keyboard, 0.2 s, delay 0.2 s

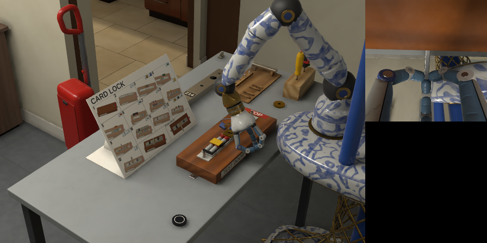R 260 1085 1419, 46 82 -34, 84 -27 47, 5, tips 0 -12 132, 10 7 132, -7 4 132. Base. Camera 1151, 0 56 83, 100 0 0

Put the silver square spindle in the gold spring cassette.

> a2 r2 w1 i1 j1 x5
